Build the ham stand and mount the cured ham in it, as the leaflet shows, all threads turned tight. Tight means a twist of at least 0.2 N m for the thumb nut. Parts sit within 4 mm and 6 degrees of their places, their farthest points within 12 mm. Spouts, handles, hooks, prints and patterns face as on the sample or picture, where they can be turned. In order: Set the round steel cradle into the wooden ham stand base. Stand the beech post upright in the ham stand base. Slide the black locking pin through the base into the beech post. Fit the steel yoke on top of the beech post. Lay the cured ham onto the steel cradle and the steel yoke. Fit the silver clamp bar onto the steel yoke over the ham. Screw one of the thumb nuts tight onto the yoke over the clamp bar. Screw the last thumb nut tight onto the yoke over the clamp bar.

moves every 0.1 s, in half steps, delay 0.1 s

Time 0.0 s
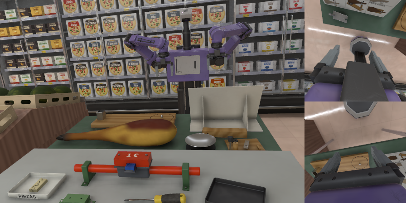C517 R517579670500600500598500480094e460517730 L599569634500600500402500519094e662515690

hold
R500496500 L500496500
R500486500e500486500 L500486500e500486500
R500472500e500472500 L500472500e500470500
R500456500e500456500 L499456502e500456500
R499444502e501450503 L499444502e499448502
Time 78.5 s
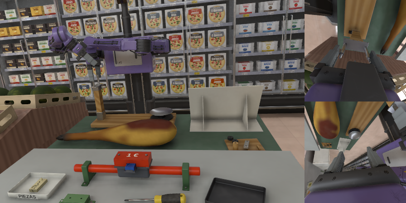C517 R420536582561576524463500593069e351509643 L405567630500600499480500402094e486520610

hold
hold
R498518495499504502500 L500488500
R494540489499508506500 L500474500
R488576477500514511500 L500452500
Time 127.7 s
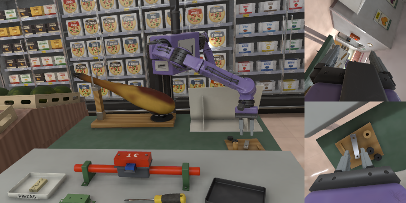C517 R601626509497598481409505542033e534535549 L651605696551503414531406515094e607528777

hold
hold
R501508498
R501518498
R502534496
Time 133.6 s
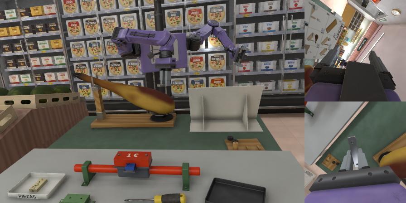C517 R508565538490598483430505571019e456505604 L640554632492503400534406495094e622505753

B488501472
R503500497 L503502499 B494501484
R505500498 L504500502 B498500493
B501500491
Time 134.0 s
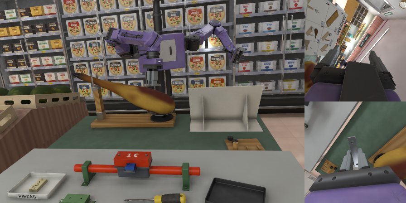C517 R496565543489598484435505576019e447505614 L634554627485503401534406492094e625505748

B503500481
L498500499 B504500469
R494500499 B505500459
L494498498 B506500450
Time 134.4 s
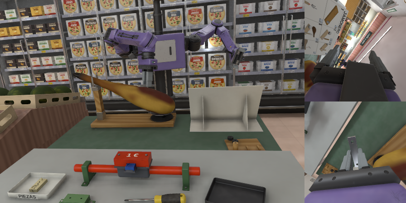C517 R484566543487598485441505580019e440505618 L628555617477503403533406489094e628505738

B507500442
B508500435
L498500499 B509500429
R497498501 L498500499 B509500424
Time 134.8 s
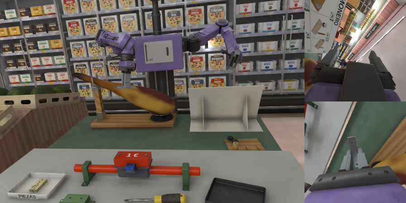C517 R458565546485598487454505589019e429505626 L612555597462503408531406484094e631505720

B510500419
B510500416
B511500415
R499500502 B510500415
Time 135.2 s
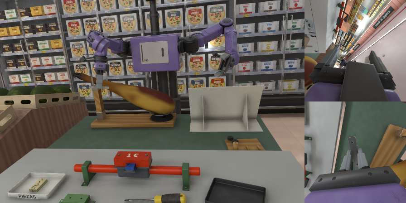C517 R422565559483598491476505597019e412504643 L583555572442503419527406478094e631505689

B511500416
B510500419
B510500423
B509500428
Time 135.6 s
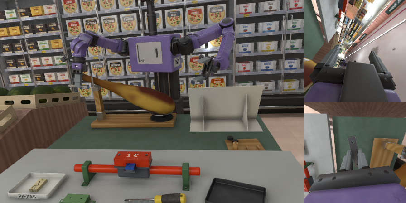C517 R386566583481598496502505600019e397505669 L546555553423503437520406471094e620505650

B508500434
B507500442
R503496499 B506500451
B505500461
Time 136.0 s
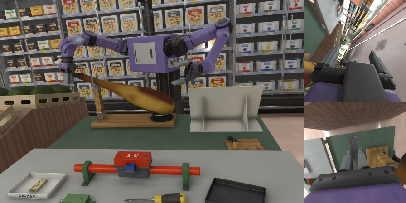C517 R366566603481598499519505598019e392505686 L519555547413503451515406468094e608505629

L504500502 B504500471
R503498499 L504500500 B503500482
B502500492
R505498498 L504500500
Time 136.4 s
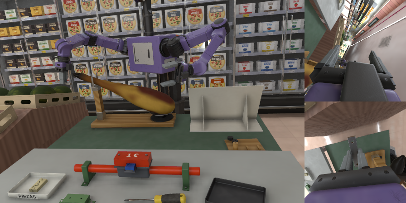C517 R360566611481598500525505597019e391505692 L509555546410503456513406468094e603505622

hold
R503498499
hold
hold
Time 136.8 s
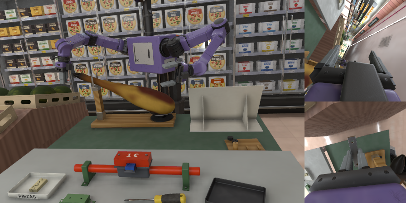C517 R361565611480598500525505597019e391505692 L509555546410503456513406468094e603505623

hold
R508492501500494500500
R518484503501486498500
R535470504503476499500
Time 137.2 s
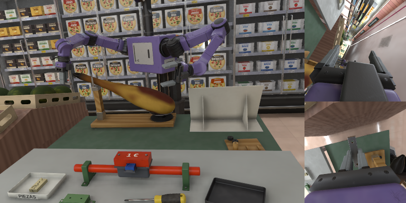C517 R362565610481598499521505598019e391504693 L509555546410503456513406468094e603505623

R549460508503466497500
R556454511504460495500
R555454515504456495500
R551458517504456495500
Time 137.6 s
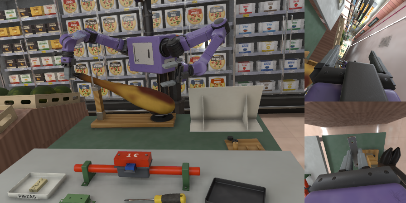C517 R370558612483598498502503600019e391500695 L509555546410503456513406468094e603505623

R549462518504456495500
R546466520504456495500
R544468523506456496500
R542470524506456496500
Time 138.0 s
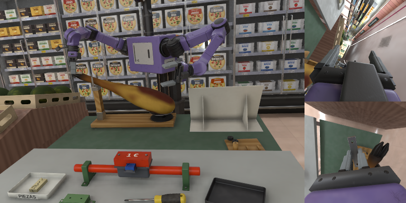C517 R378552615486599496474501597019e391495701 L509555546410503456513406468094e603505623

R541474526506458496500
R538478527504458495500
R538482529504456495500
R535484530504456495500
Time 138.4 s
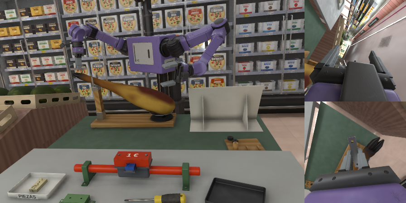C517 R385547620489599496449498586019e391492706 L509555546410503456513406468094e603505623

R535488530504456495500
R535492530504456495500
R535494530504456495500
R536498528506456496500
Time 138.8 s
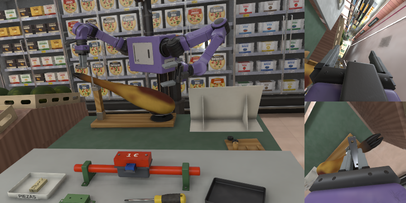C517 R392545625493600495427498569019e390491711 L509555546410503456513406468094e603505623

R536502528506458496500
R536506528506458496500
R536510528504458495500
R537514526504456495500
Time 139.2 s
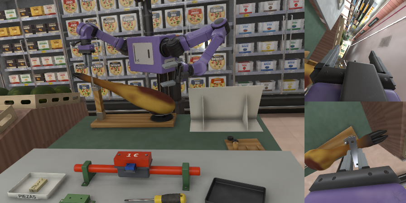C517 R399546631497600498410498544019e390491716 L509555546410503456513406468094e603505623

R536516524504458495500
R529514519504466495500
R521510513503476497500
hold
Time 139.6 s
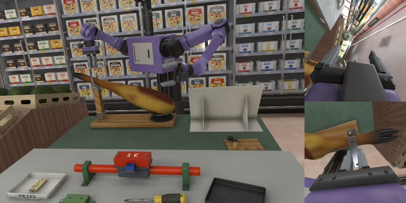C517 R404549634500600499403500524019e389491717 L509555546410503456513406468094e603505623

hold
hold
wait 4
R499506493500498500500
R498514484
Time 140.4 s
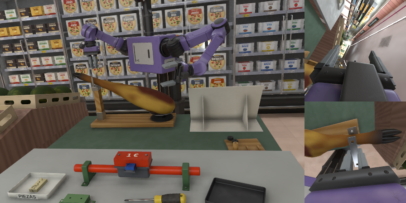C517 R405550635500600500402500521019e389492717 L509555546410503456513406468094e603505623

R495526476500496500500
R495534476
R496536483
R499532493
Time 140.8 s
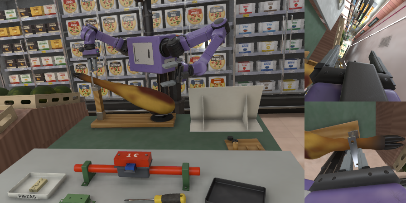C517 R404555631500600500402500519019e388494713 L509555546410503456513406468094e603505623

R500528500498500499500
R499526502
R499520502
R500514500
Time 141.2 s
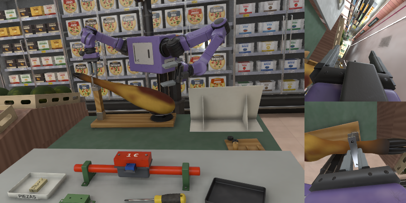C517 R404560631500600500402500519019e387496712 L509555546410503456513406468094e603505623

R500506500
hold
hold
hold
hold
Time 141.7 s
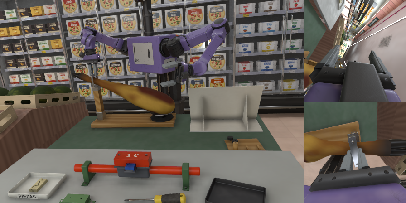C517 R404561631500600500402500519019e387496712 L509555546410503456513406468094e603505623

R500500500500500500514
hold
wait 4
R500492500
R502482501
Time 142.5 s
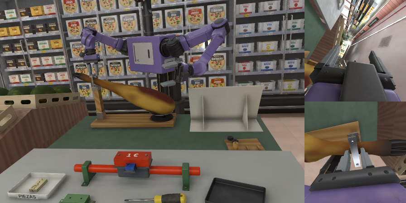C517 R404561631500600500402500519033e387496712 L509555546410503456513406468094e603505623

R502466501
R500458500
R500460500
R499470502
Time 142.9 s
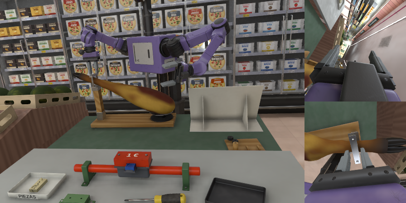C517 R404555631500600499402500519033e388494713 L509555546410503456513406468094e603505623

R499482502
hold
hold
hold
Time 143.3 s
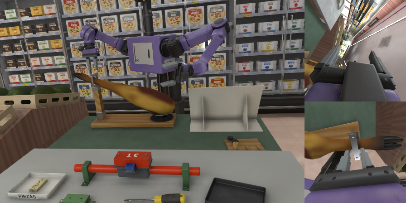C517 R404552631500600500402500519033e389493713 L509555546410503456513406468094e603505623

hold
L505506493499498497500
L514518478498492490500
L529538452498484480500
L548560427497476466500e495500481
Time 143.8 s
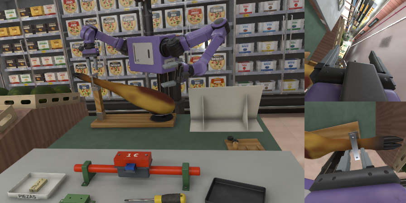C517 R404552631500600499402500519033e389493713 L511557543412505454511406469094e603506622

L572582407498468454500e492498473
L597602394499464441500e490500467
L620618390504462430500e490502463
L643630398511464422500e488506458
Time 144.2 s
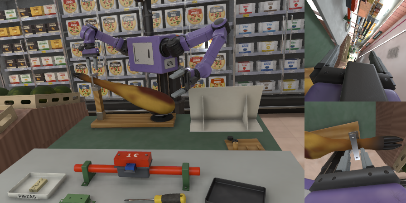C517 R404552631500600499402500519033e389493713 L522569529424525440493405470094e602505618

L660636414520470417500e486508455
L672636438532476416500e486514455
L676628464540482417500e486516457
L665616494550492423500
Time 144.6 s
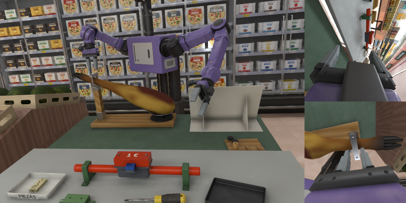C517 R404552631500600499402500519033e389493714 L548593513457561433456421457094e599507609

R500500500 L653600517556500435500
R500500500 L630582538561506448500
L604566551560510460500e482516462
L579548555557514472500e483518464
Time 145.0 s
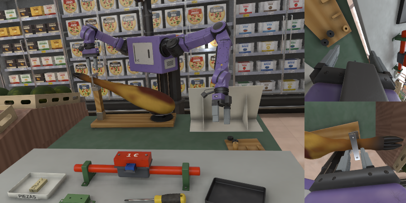C517 R404552631500600499402500519033e389493713 L578613515493592462430468436094e596512600

L557534555551516483500e482514466
L538524549543516490500e487516475
L525514539534514497500e489512480
L516508529524510499500
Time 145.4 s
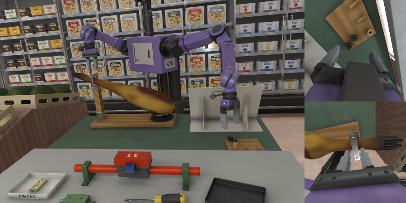C517 R404552631500600500402500519033e389493713 L587619524500599489423493437094e594513596

L508504517515506500500
hold
hold
hold
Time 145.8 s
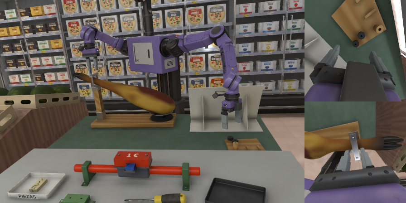C517 R404552631500600500402500519033e389493713 L589620527500600500420500440094e593515594

hold
hold
L498500499
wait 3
R488494508 L498526499497500501460
R473488517 L496550500497502501460
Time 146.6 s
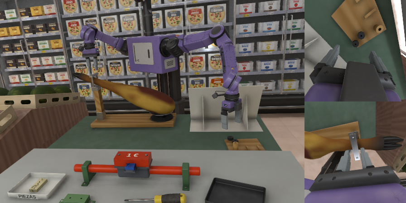C517 R404552631500600500402500519033e389493714 L589621527500600500420500440079e593516594

R449476533497500501500 L496548500500502500463
R429470544 L498524499
R412470554
R401474558499500502500
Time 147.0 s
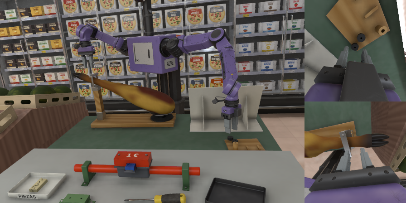C517 R395548636500600498402500519033e388493720 L589628527500600500419500441042e592519592

R398484557
R396492551
R394502546
R392510539
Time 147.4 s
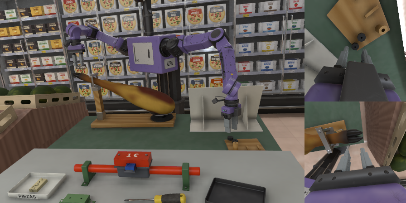C517 R376545646499600498402500519033e387494730 L589627527500600500419500441042e592519592

R393522526
R398532511503500499500
R416534499
R439528491503500499500
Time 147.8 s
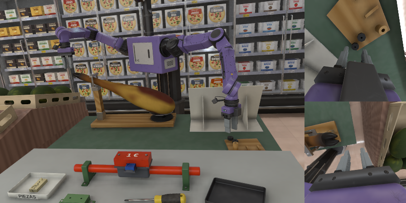C517 R357549650500600498402501519033e386497731 L589627527500600500419500441042e592519592

R468518493
hold
hold
R500498500
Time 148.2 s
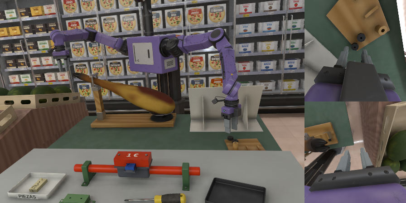C517 R351552649501600499402501519033e385498727 L589628527500600500419500441042e592519592

hold
hold
hold
hold
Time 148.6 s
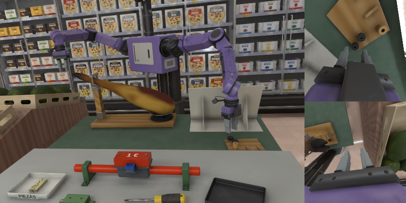C517 R351552649500600499402501519033e385498726 L589627527500600500419500441042e592519592

hold
hold
hold
L499508502
L498518504
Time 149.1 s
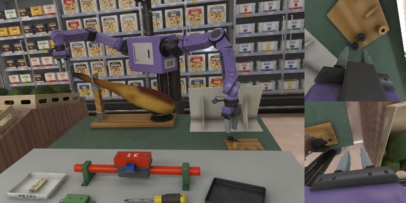C517 R351552649500600499402501519033e385498726 L589628527500600500419500441042e592519592

L498534506
L498544506
L498548504
L499546502
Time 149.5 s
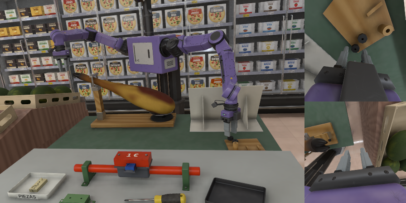C517 R351552649500600499402501519033e385498726 L588635528500600500419500441042e590523589

L500536500
L500524500
R499500502 L500512500
hold
